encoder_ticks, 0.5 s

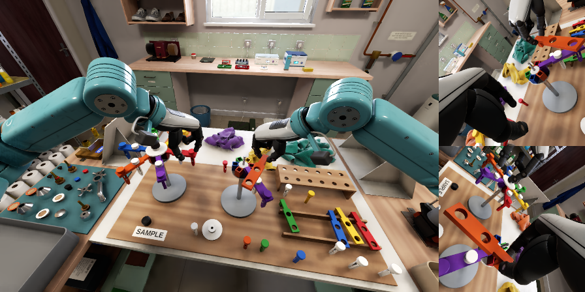R joints 76 35 -59 113 71 -77 5, 467 -69 314, 14 -5 -99, 44 90 2, 3, tips 15 34 123, 16 59 125, 6 45 62. L joints 79 48 -56 126 72 -83 34, 432 134 339, 1 0 -100, -79 62 -1, 18, tips 14 -24 124, 15 -70 125, 7 -44 74. Torso joints 365. Base. Head 8 41. Camera 133 12 630, 75 10 -65, 14 -99 0
2917,2450,1379,3338,2854,1172,2100,3,15,34,123,16,59,125,6,45,62,2947,2598,1405,3481,2867,1106,2434,18,14,-24,124,15,-70,125,7,-44,74,365,0,0,2048,2138,2512

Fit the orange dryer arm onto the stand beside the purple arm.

2895,2321,1309,3263,2715,1195,2191,0,17,52,117,19,41,117,6,45,62,2900,2802,1526,3378,3165,1143,1990,18,14,-24,124,15,-69,125,7,-44,74,365,0,0,2048,2138,2512
